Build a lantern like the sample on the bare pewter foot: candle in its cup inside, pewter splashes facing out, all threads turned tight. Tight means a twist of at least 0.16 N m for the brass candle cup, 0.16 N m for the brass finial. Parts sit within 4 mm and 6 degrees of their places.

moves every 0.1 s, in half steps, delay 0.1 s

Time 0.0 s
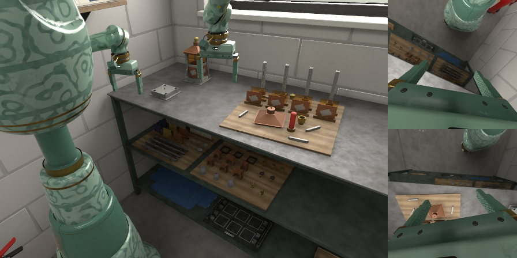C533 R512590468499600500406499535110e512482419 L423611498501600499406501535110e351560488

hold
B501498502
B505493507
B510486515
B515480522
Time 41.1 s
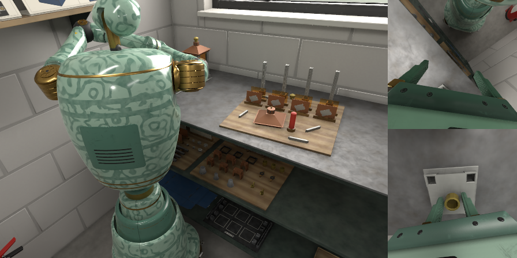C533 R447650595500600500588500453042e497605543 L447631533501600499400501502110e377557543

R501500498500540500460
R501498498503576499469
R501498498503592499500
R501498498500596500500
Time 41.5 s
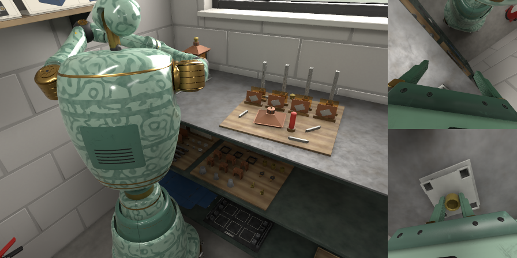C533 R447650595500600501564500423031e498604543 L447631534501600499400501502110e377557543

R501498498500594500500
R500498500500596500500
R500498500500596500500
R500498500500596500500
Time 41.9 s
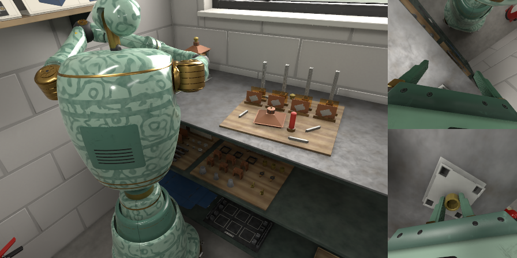C533 R447650595500600500498500400031e499600544 L447631533501600499400501502110e377557543

R500498500500594500500
R500498500502594501500
R500498500502596501500
R500498500500594500500
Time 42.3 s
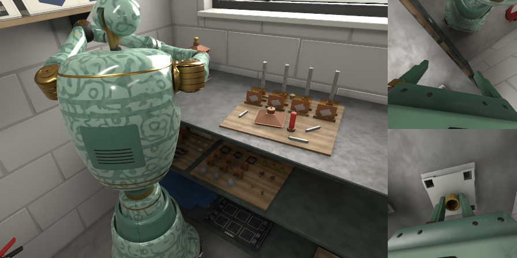C533 R447650595500600500433500426031e499597545 L447631533501600499400501502110e377557543

R500498500500594500500
R500498500503588499500
R502498501501556498500
R502498501500520500500
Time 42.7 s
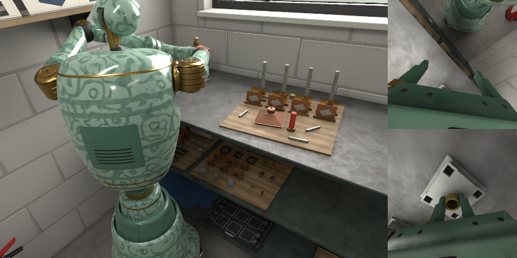C533 R447650595500600500402500482031e500594545 L447631533501600499400501502110e377557543

hold
hold
R500498500503516499500
R502498501503528499500
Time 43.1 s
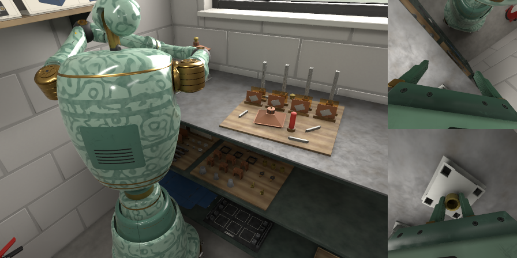C533 R447650595500600500401500487031e500594545 L447631533501600499400501502110e377557543

R502498501501522498500
hold
hold
R502498501501516498500
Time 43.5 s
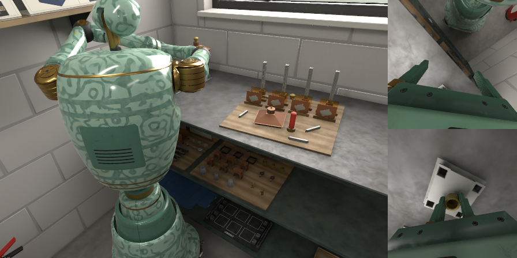C533 R447650595500600500400500500031e500593545 L447631533501600499400501502110e377557543

R502498501501528498500
R503498499500520500500
hold
R501498498501502498500
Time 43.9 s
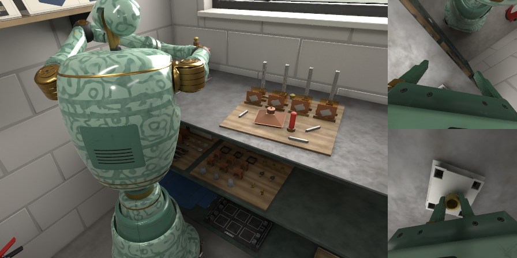C533 R447650595500600500401500513031e500592545 L447631534501600499400501502110e377557543

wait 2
R501498498501502498513
hold
R501498498500500500500
hold
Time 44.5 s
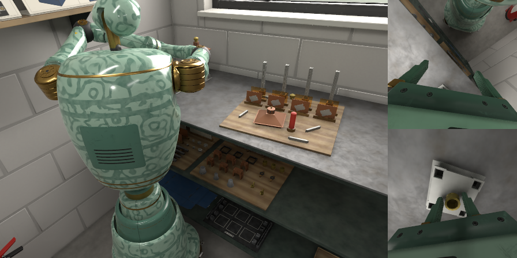C533 R447650595500600500401500514044e500592545 L447631533501600499400501502110e377557543

R500496500
R500480500
R502462496
R514448488
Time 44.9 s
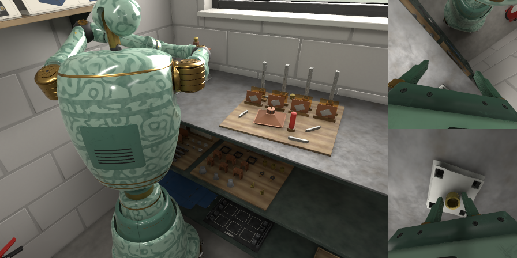C533 R447649595500600500401500513044e500591545 L447631533501600499400501502110e377557543

R528446475
R555462458
R577482442500498500500
R588492431
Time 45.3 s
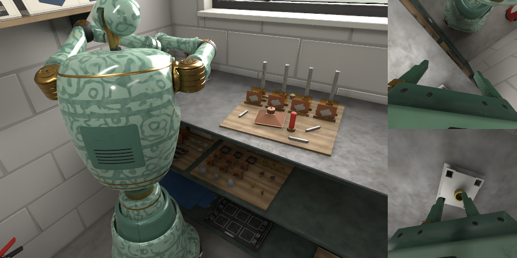C533 R453639590500600501401500513044e510585543 L447631533501600499400501502110e377557543

R587492429498498499500
R587492431
R588492431498498499500
R588494431
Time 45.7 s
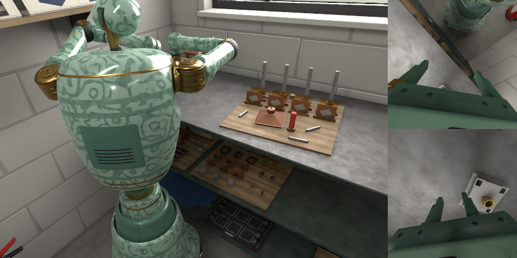C533 R472637576500600502401500512044e532583533 L447631533501600499400501502110e377557543

R589494430
R589494430496498498500
R589492430
R589492430498498499500
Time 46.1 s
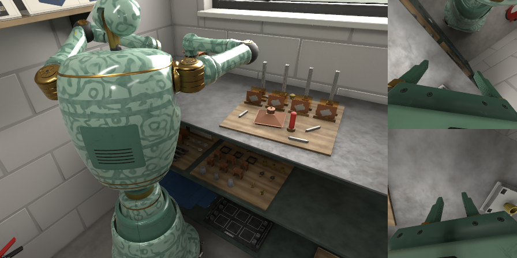C533 R491636561500600501401500511044e550583517 L447631533501600499400501502110e377557543

R589492430
R589494430498498499500
R588494431
R587494431498498499500
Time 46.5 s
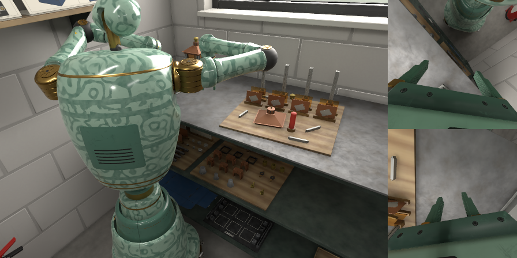C533 R510634546500600501400500509044e562583495 L447631533501600499400501502110e377557543

R587492429
R589492430498498499500
R588492431
R588494431498498499500
